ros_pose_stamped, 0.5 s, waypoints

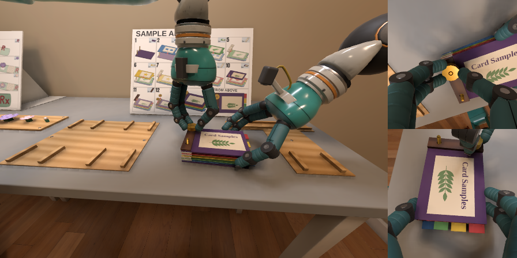R 418 -105 27, 10 68 -73, 99 -8 6, 86, tips 0 -53 145, 12 51 146, -12 50 146. L 461 -16 51, -1 0 -100, -57 -82 0, 14, tips 0 16 145, 12 -15 147, -12 -15 146. Base. Head -3 30. Camera 198 -5 188, 87 -4 -50, -5 -100 0
right_pose: {position: {x: 0.4176, y: -0.1047, z: 0.0266}, orientation: {x: -0.676, y: -0.638, z: -0.290, w: 0.226}}
right_gripper: {position: 0.0864}
right_thumb: {thumb_x: 0.0000, thumb_y: -0.0530, thumb_z: 0.1453}
right_index: {index_x: 0.0115, index_y: 0.0514, index_z: 0.1461}
right_middle: {middle_x: -0.0115, middle_y: 0.0498, middle_z: 0.1462}
left_pose: {position: {x: 0.4606, y: -0.0161, z: 0.0514}, orientation: {x: -0.953, y: 0.302, z: 0.005, w: 0.001}}
left_gripper: {position: 0.0144}
left_thumb: {thumb_x: 0.0000, thumb_y: 0.0161, thumb_z: 0.1451}
left_index: {index_x: 0.0115, index_y: -0.0154, index_z: 0.1468}
left_middle: {middle_x: -0.0115, middle_y: -0.0154, middle_z: 0.1464}
base: {forward: 0.0000, left: 0.0000, turn_left: 0.000}
head: {pan: -0.052, tilt: 0.522}

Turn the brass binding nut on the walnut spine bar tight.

right_pose: {position: {x: 0.4174, y: -0.1046, z: 0.0264}, orientation: {x: -0.676, y: -0.639, z: -0.289, w: 0.226}}
right_gripper: {position: 0.0719}
right_thumb: {thumb_x: 0.0000, thumb_y: -0.0474, thumb_z: 0.1455}
right_index: {index_x: 0.0115, index_y: 0.0463, index_z: 0.1464}
right_middle: {middle_x: -0.0115, middle_y: 0.0441, middle_z: 0.1463}
left_pose: {position: {x: 0.4609, y: -0.0144, z: 0.0516}, orientation: {x: -0.650, y: 0.760, z: 0.003, w: -0.001}}
left_gripper: {position: 0.0000}
left_thumb: {thumb_x: 0.0000, thumb_y: 0.0064, thumb_z: 0.1415}
left_index: {index_x: 0.0115, index_y: -0.0083, index_z: 0.1445}
left_middle: {middle_x: -0.0115, middle_y: -0.0089, middle_z: 0.1437}
base: {forward: 0.0001, left: 0.0001, turn_left: 0.000}
